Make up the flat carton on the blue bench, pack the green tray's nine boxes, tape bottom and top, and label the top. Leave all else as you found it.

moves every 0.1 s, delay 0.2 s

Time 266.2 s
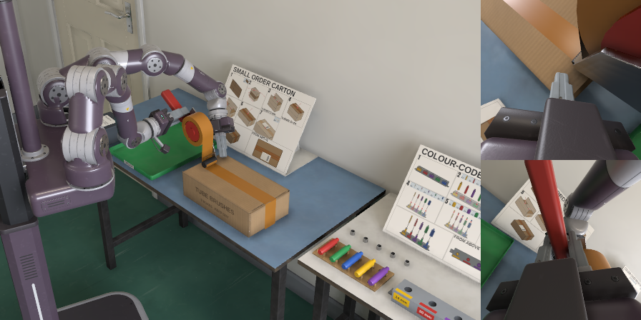C533 R456752725573500568537416460026e410690657 L490784704513576436407531518000e431701720

R488508514498499499500
R490507512499500499500
R490507511499500499500
R492509509498500499500
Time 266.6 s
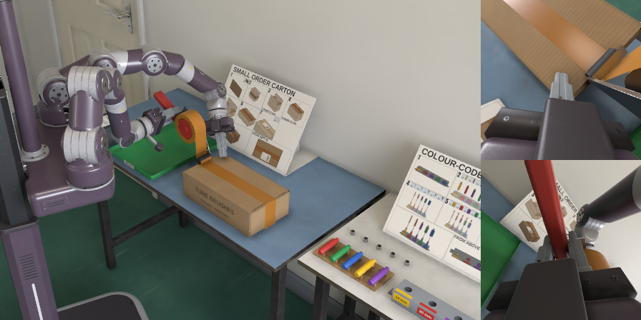C533 R449755732573500569532412466026e405694661 L490784704513576436407531518000e431701720

R494509508497499497500
R495510506496499496500
R495510505496500495500
R496510504496500496500
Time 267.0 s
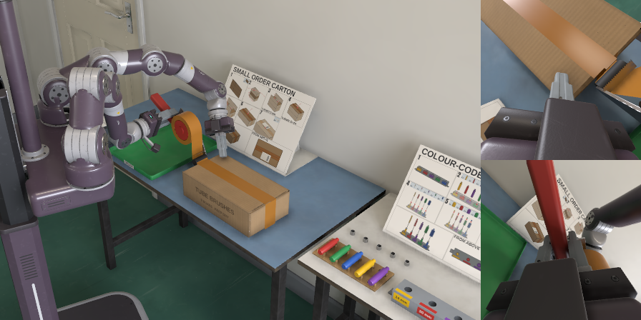C533 R446760736573500569530410469026e402700665 L490784704513576436407531518000e431701720

R498511503496500496500
R500511501496500496500
R501510499497500497500
R503507496
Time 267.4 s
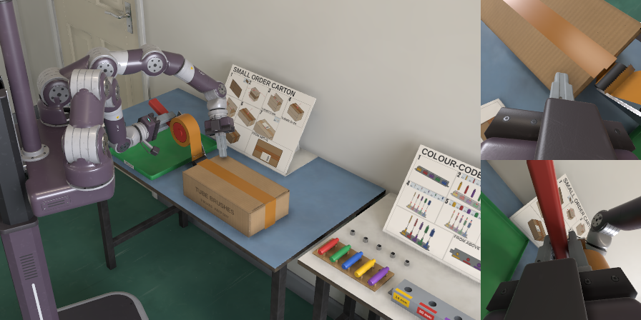C533 R444765737573500569525407473026e401703666 L490784704513576436407531518000e431701720

R506504494
R505502495498500499500
hold
hold
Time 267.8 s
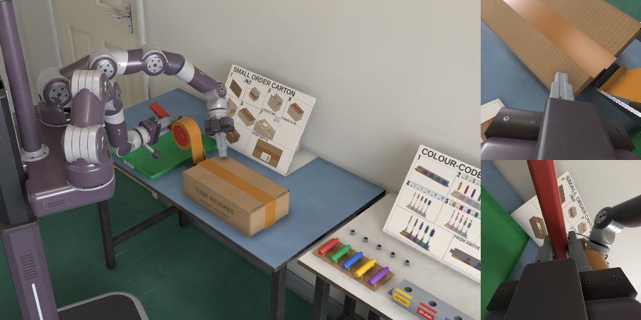C533 R445767736572500569525407473026e402706666 L490784704513576436407531518000e431701720

R503505497
R503510497
R503514496
R503515496
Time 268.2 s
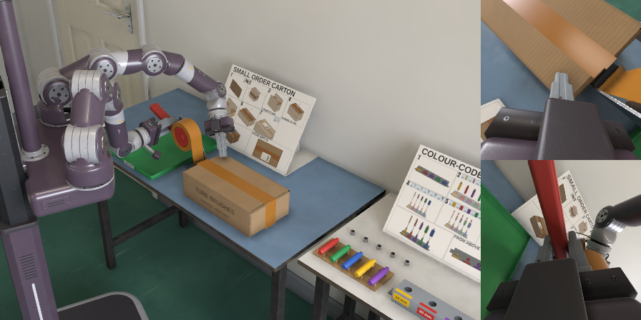C533 R445769736572500569525407473026e402706667 L490784704513576436407531518000e431701720

R503516496
R503513497498500498500
R504504495500500500500
R505496494501500501500
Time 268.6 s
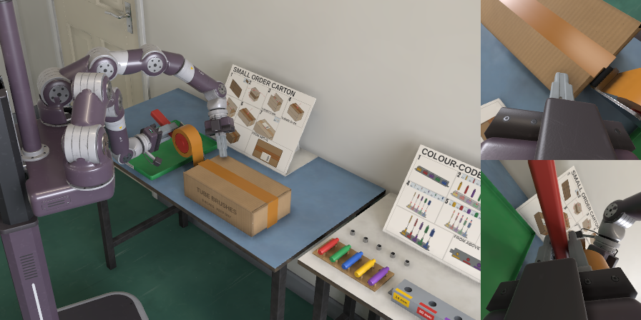C533 R446775736572500569525407473026e402712667 L490784704513576436407531518000e431701720

R506491494501501501500
R506490494502501502500
R506490494502500502500
R506489495502500502500
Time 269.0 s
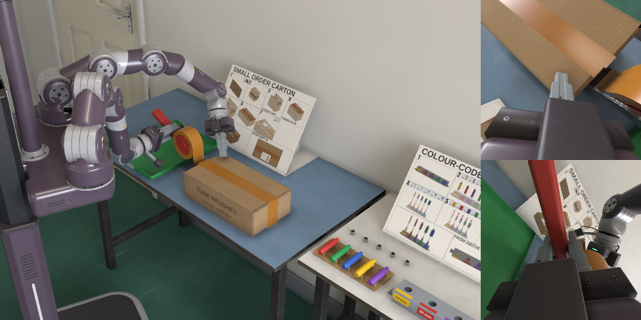C533 R447773734572500569530410469026e403711667 L490784704513576436407531518000e431701720

R505489495502501501500
R505490495502501502500
R505490495503500502500
R505489496503500502500
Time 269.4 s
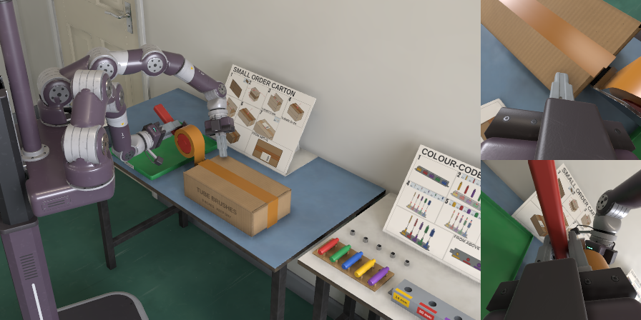C533 R449769732573500569536414463026e405706665 L490784704513576436407531518000e431701720

R505489496503500503500
R505490496503500503500
R505491495503500503500
R506492494504501503500
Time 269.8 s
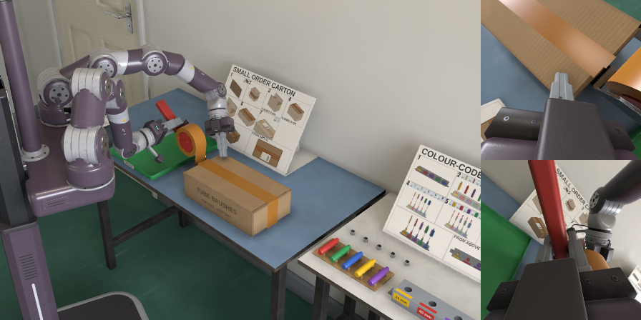C533 R451765731572500569540418459026e406703664 L490784704513576436407531518000e431701720

R506492494503501502500
R506492494503500502500
R507492494503500502500
R507492494503500502500e503493493
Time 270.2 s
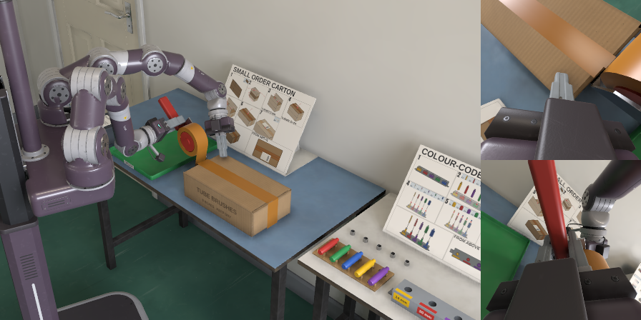C533 R453762728572500569545424453026e407699661 L490784704513576436407531518000e431701720

R507492494502500502500e503493493
R506493493502501502500e503494493
R506493493502501502500
R507492493502500502500
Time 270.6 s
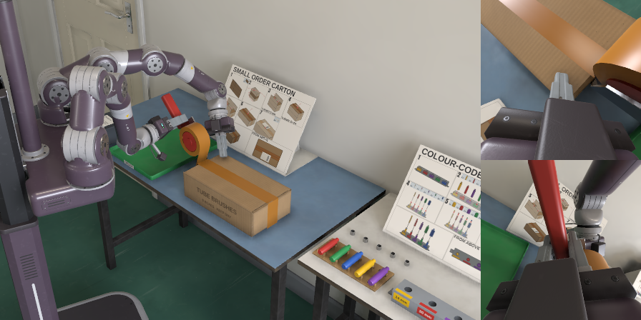C533 R455759726573500569550430448026e409696658 L490784704513576436407531518000e431701720

R507492494502500502500
R507492494502500501500
R507492493502500501500
R506491494502500501500 L498507499
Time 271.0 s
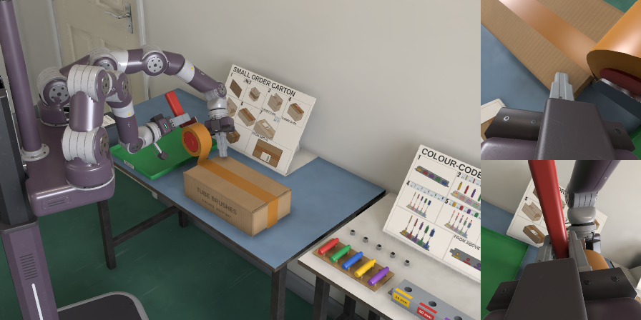C533 R458756723573501569553436444026e410694657 L490784704513576436407531518000e431701720

R501485499503500503500 L498505500
R497477504505500504500 L499499501
R501467500507500506500 L499484504
R508460492508500507500 L499467508
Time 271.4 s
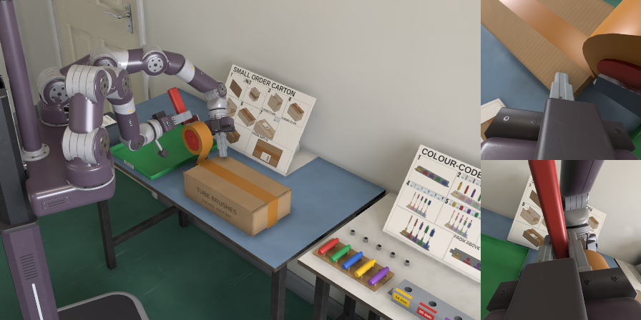C533 R459751722572501569557444440026e411690654 L490784704513576436407531518000e431701720

R511456487509500507500 L499456508
R510459486509501506500 L498458506
R507473491505501503500 L499473503
L499490501
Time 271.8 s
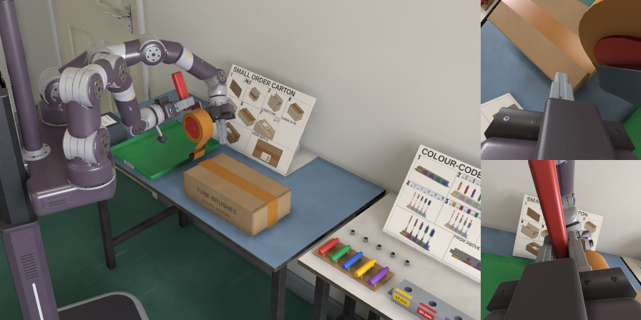C533 R463733718572501569563460434026e411674644 L490769708513577437406530518000e429689721

hold
hold
R512491476500506500500 L478502508503494494530
R525484452500512500500e506481485 L456503517506488488500e483472504
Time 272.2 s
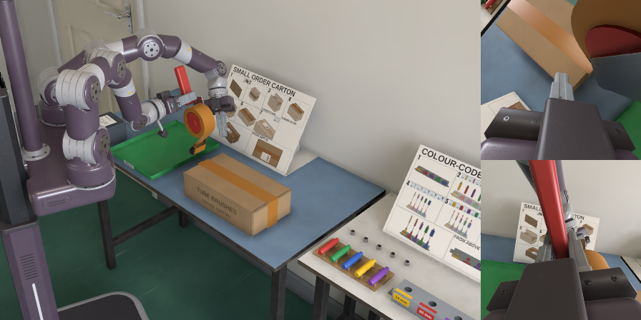C533 R464731718573500569563462433026e411673643 L490766709513577437406530518000e428688721

R530482442500515499500e505486491 L444502521509485485500e456452507
R531485443501516499500 L444502521510485485500
R533486443501516499500 L445504523509486487500
R534490441500516500500 L445506523508486487500
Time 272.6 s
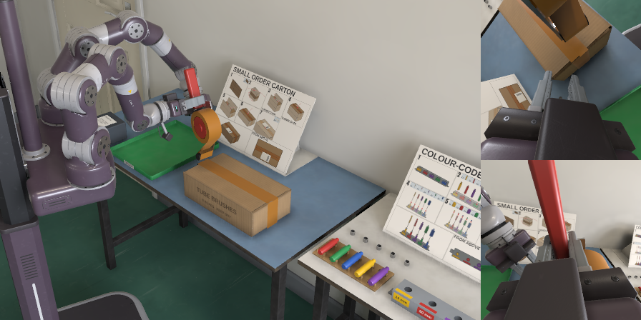C533 R474726699583500556551462423026e413666638 L473767716537577448411546505030e416673723

R533491442500516500500 L447504523509486487500
R532492441500517499500 L446503523509486486500
R531494440500517499500 L446503523509486486500
R531496440500517500500 L446503524508485486500
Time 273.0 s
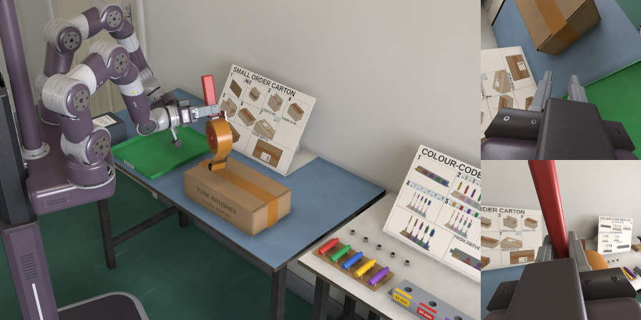C533 R488722675593500536533462414026e416661629 L450770727561572468422563494030e397665726

R531498441500516500500 L447502524508485486500
R530500441500516500500 L446502524509485486500
R530503439500517500500 L445502525509485486500
R530504439500517500500 L445501525509485485500
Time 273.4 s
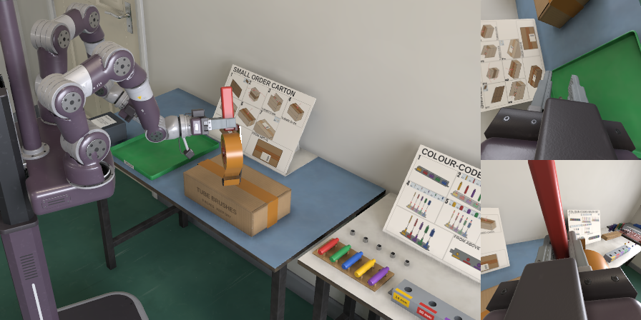C533 R501721650599500514513462408026e420660623 L426771738580560491440579487030e377669730

R530506440500517500500 L445501526509485485500
R529508441500517500500 L444501526508485485500
R528510442500516500500 L444501525508485486500
R527511442500516500500 L443501525509485486500
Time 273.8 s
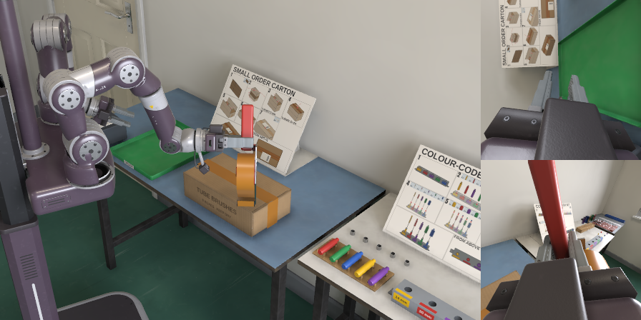C533 R515724625600499491491463408026e428662618 L402772749590541517461591487030e353679735

R527513441500516501500 L442501525509485486500
R525514446500515501500 L441500525508485485500
R515509466500510501500 L441500525508485485500
R504503487 L444501523508486487500
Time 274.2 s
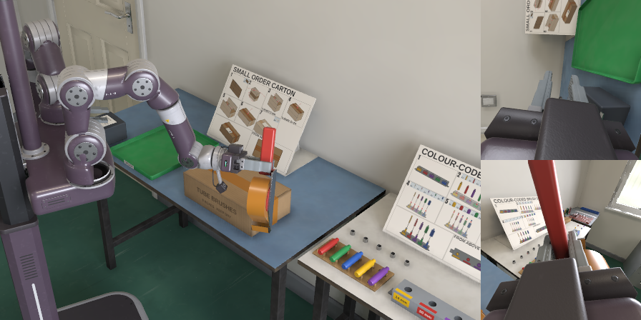C533 R528730598594499467469463412026e442670611 L375772761589515543487599493030e325696732

L463501515505491491500
L486500505502496496500
hold
hold
